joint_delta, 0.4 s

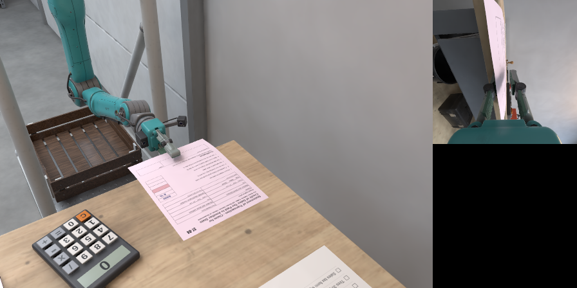R joints -5 -11 120 -16 -21 -75, 877 32 902, 100 0 -2, 2 0 100, 20. Camera 1587 -299 1534, -67 43 -61, 55 84 -1

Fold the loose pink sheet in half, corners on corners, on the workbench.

R501504498504496495480
